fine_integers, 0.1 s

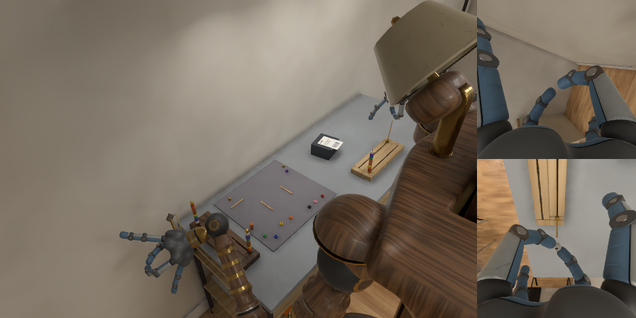R 464 -867 1041, 0 0 -100, 70 -72 0, 12, tips 0 -16 162, 115 0 177, 0 16 162, -116 0 176. L 646 508 1066, 43 83 -36, 79 -54 -28, 12, tips 0 16 163, 144 0 159, 0 -16 163, -143 0 160. Base. Camera -98 653 2023, 60 -49 -63, -69 -72 -10
46440,-86744,104133,29119,11791,-45,1175,0,-1552,16185,11532,32,17661,-23,1583,16203,-11571,-2,17643,64583,50816,106605,-19629,-8106,-11123,1204,0,1602,16262,14396,24,15947,24,-1562,16261,-14309,5,16018,0,0,0

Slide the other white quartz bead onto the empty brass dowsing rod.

46439,-86694,103809,29120,11793,-43,0,0,-1098,15882,11541,32,17653,-17,934,15784,-11554,-2,17649,64573,50811,106608,-19628,-8108,-11128,1207,0,1608,16263,14628,24,15725,24,-1525,16198,-14688,5,15647,4,-1,4
